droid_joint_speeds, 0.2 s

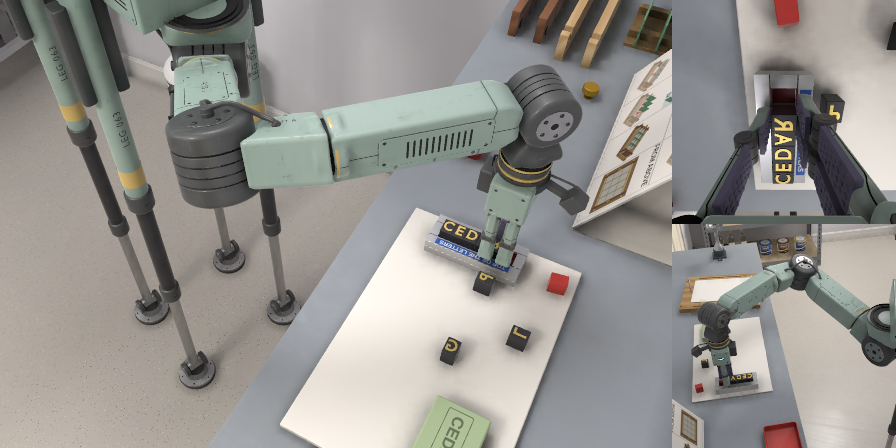R joints 37 110 -85 98 -69 92 42, 714 128 55, 0 0 -100, 34 -94 0, 23. Torso joints 590. Base. Camera 996 -419 786, -48 42 -77, 66 75 0

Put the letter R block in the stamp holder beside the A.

[0.00, -0.01, -0.01, 0.01, -0.01, -0.01, 0.00, 0.84, 0.000, 0.000, 0.000, 0.00]
